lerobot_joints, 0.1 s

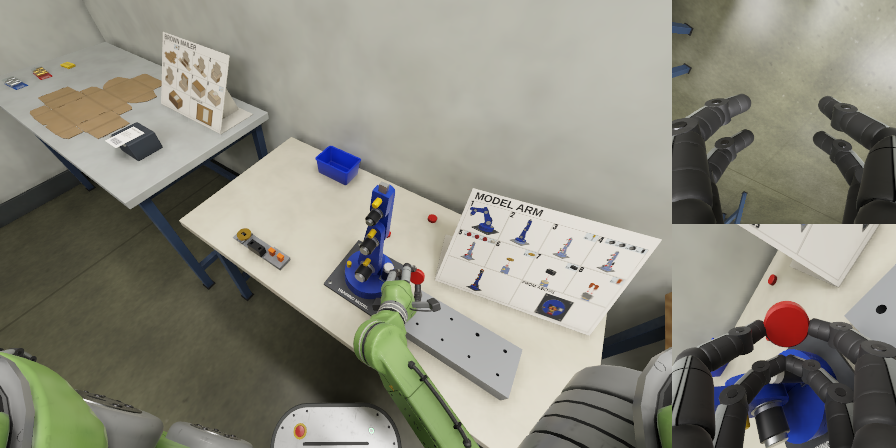R joints -35 -33 18 119 99 88 7, 439 -185 148, 77 -42 -48, -61 -28 -74, 32, tips 18 -21 146, 18 27 146, -18 6 145, -18 -3 146. L joints 75 -15 87 42 117 151 42, 185 604 203, 0 -1 -100, -100 0 0, 58, tips 18 37 146, 18 -37 147, -18 -37 147, -18 37 147. Torso joints 660. Base. Head 0 52. Camera 105 1 800, 61 0 -79, -1 -100 0
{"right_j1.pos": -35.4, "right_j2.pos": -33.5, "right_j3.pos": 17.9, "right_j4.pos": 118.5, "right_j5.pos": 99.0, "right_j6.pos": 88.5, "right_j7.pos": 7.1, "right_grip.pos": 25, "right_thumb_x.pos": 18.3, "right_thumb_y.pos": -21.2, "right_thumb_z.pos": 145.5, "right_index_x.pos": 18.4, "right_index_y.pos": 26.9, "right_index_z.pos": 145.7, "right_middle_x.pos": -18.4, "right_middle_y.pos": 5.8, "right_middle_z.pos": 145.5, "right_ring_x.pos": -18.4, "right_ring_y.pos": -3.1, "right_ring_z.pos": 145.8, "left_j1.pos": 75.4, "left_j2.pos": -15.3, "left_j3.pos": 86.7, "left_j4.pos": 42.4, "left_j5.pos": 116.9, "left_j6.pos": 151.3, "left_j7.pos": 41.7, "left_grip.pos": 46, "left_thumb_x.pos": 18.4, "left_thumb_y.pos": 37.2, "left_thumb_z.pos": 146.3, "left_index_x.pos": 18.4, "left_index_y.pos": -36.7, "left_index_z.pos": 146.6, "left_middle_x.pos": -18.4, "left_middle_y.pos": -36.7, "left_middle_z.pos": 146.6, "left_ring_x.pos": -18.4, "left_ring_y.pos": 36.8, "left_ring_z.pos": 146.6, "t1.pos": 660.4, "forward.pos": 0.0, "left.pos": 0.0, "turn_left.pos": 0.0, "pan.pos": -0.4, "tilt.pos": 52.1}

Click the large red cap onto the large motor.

{"right_j1.pos": -53.8, "right_j2.pos": -31.4, "right_j3.pos": 15.5, "right_j4.pos": 109.0, "right_j5.pos": 76.0, "right_j6.pos": 101.5, "right_j7.pos": 3.6, "right_grip.pos": 14, "right_thumb_x.pos": 18.3, "right_thumb_y.pos": 11.4, "right_thumb_z.pos": 128.0, "right_index_x.pos": 18.4, "right_index_y.pos": -21.2, "right_index_z.pos": 118.7, "right_middle_x.pos": -18.4, "right_middle_y.pos": -37.2, "right_middle_z.pos": 110.5, "right_ring_x.pos": -18.4, "right_ring_y.pos": 40.7, "right_ring_z.pos": 108.9, "left_j1.pos": 75.4, "left_j2.pos": -15.2, "left_j3.pos": 86.6, "left_j4.pos": 42.4, "left_j5.pos": 117.0, "left_j6.pos": 151.3, "left_j7.pos": 41.7, "left_grip.pos": 46, "left_thumb_x.pos": 18.4, "left_thumb_y.pos": 37.3, "left_thumb_z.pos": 146.4, "left_index_x.pos": 18.4, "left_index_y.pos": -36.9, "left_index_z.pos": 146.7, "left_middle_x.pos": -18.4, "left_middle_y.pos": -36.9, "left_middle_z.pos": 146.7, "left_ring_x.pos": -18.4, "left_ring_y.pos": 37.1, "left_ring_z.pos": 146.7, "t1.pos": 660.4, "forward.pos": -0.1, "left.pos": -0.1, "turn_left.pos": 0.0, "pan.pos": -0.3, "tilt.pos": 52.1}
